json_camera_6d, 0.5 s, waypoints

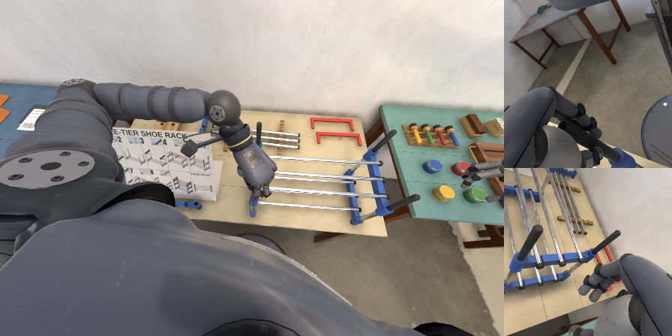R 540 52 430, 0 45 89, -65 -68 35, 36, tips 15 21 124, 24 72 126, 6 72 125, -10 40 66, -21 39 60. L 7 59 486, 5 54 84, -65 -62 44, 8, tips 15 -33 124, 24 -55 125, 6 -57 125, -10 -43 56, -22 -42 51. Base. Head 25 63. Camera 750, 0 -45 -89
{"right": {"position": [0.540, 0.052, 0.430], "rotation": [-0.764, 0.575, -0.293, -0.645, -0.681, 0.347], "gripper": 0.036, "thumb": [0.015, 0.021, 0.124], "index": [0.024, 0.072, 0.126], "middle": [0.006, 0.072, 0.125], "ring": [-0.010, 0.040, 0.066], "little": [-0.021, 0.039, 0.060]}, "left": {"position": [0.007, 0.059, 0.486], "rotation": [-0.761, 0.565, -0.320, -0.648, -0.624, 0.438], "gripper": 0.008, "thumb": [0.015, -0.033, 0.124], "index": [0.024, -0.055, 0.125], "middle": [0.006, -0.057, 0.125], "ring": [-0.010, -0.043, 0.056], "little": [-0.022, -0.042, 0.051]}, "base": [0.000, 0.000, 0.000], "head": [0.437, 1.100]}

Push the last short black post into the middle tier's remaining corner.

{"right": {"position": [0.540, 0.053, 0.430], "rotation": [-0.763, 0.576, -0.295, -0.647, -0.680, 0.345], "gripper": 0.036, "thumb": [0.015, 0.020, 0.124], "index": [0.024, 0.072, 0.126], "middle": [0.005, 0.072, 0.125], "ring": [-0.010, 0.040, 0.066], "little": [-0.021, 0.040, 0.059]}, "left": {"position": [0.005, 0.066, 0.495], "rotation": [-0.761, 0.573, -0.303, -0.643, -0.606, 0.469], "gripper": 0.000, "thumb": [0.016, -0.045, 0.121], "index": [0.023, -0.050, 0.123], "middle": [0.006, -0.052, 0.123], "ring": [-0.010, -0.043, 0.056], "little": [-0.021, -0.041, 0.051]}, "base": [0.000, 0.000, 0.000], "head": [0.437, 1.100]}
